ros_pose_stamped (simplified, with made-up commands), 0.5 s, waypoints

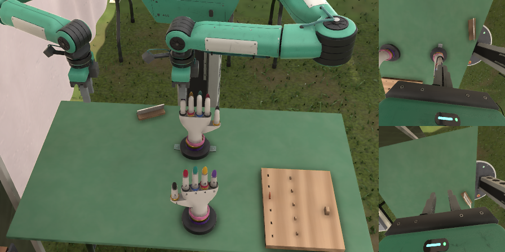R 435 -260 198, -1 1 -100, -100 -8 1, 31. L 427 27 232, -4 -1 -100, -100 -9 4, 1. Base. Camera 1388 207 1094, -69 -12 -71, -16 99 -1
right_pose: {position: {x: 0.4351, y: -0.2599, z: 0.1979}, orientation: {x: -0.736, y: 0.677, z: 0.007, w: 0.001}}
right_gripper: {position: 0.0310}
left_pose: {position: {x: 0.4273, y: 0.0275, z: 0.2320}, orientation: {x: 0.737, y: -0.676, z: -0.012, w: 0.016}}
left_gripper: {position: 0.0012}
base: {forward: 0.0000, left: 0.0000, turn_left: 0.000}

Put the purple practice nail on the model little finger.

right_pose: {position: {x: 0.4346, y: -0.2594, z: 0.1981}, orientation: {x: -0.736, y: 0.677, z: 0.005, w: -0.001}}
left_pose: {position: {x: 0.4273, y: 0.0275, z: 0.2160}, orientation: {x: 0.739, y: -0.673, z: -0.015, w: 0.018}}
left_gripper: {position: 0.0002}
base: {forward: 0.0002, left: -0.0001, turn_left: -0.001}
